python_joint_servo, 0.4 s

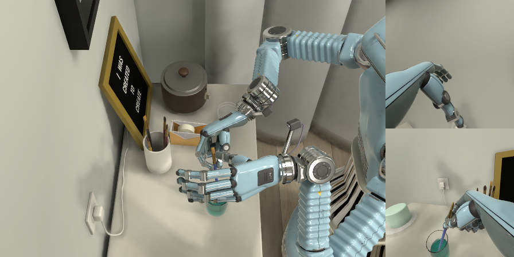R joints 65 47 -47 123 35 -59 99, 552 89 175, -12 71 -69, 99 16 0, 0, tips 18 75 126, 18 96 127, 7 69 69, -10 64 60, -22 62 53. L joints 50 50 8 139 12 -91 91, 579 251 433, 80 -45 -39, -60 -67 -44, 108, tips 16 -23 126, 25 -155 127, 7 -155 127, -11 -156 122, -28 -156 103. Torso joints 266. Camera 571 783 1324, 3 -58 -82, -100 -3 -1
right.servo_j([1.127, 0.812, -0.826, 2.152, 0.606, -1.025, 1.731])
right.gripper.move(0.000)
right.move_thumb(0.018, 0.075, 0.126)
right.move_index(0.018, 0.096, 0.127)
right.move_middle(0.007, 0.069, 0.069)
right.move_ring(-0.010, 0.064, 0.060)
right.move_little(-0.022, 0.062, 0.053)
left.servo_j([0.866, 0.870, 0.135, 2.432, 0.202, -1.584, 1.586])
left.gripper.move(0.108)
left.move_thumb(0.016, -0.023, 0.126)
left.move_index(0.025, -0.155, 0.127)
left.move_middle(0.007, -0.155, 0.127)
left.move_ring(-0.011, -0.156, 0.122)
left.move_little(-0.028, -0.156, 0.103)
torso.move(0.266)

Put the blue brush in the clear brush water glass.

right.servo_j([1.025, 0.807, -0.830, 2.139, 0.524, -0.931, 1.743])
right.move_thumb(0.018, 0.079, 0.125)
right.move_index(0.018, 0.092, 0.126)
right.move_middle(0.007, 0.068, 0.069)
right.move_ring(-0.010, 0.064, 0.059)
right.move_little(-0.021, 0.062, 0.053)
left.servo_j([0.865, 0.869, 0.133, 2.432, 0.200, -1.584, 1.586])
